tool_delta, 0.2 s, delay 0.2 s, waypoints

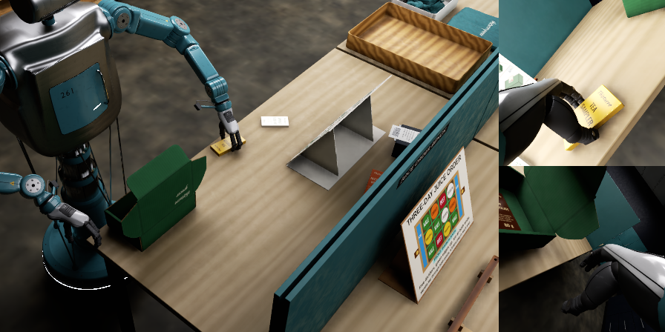R -432 1370 1015, 15 96 -23, 94 -21 -28, 77, tips 15 1 124, 21 93 125, 4 93 125. L -14 1486 1583, 0 100 0, -61 0 79, 54, tips 15 -11 124, 21 -80 125, 4 -80 125. Base. Camera 2300, 3 71 70, 100 -4 0

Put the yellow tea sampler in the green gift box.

R500500500500500500501t500500500i500500500m500500500 L500499484500500500484t500489499i500507499m500507499 B500500500
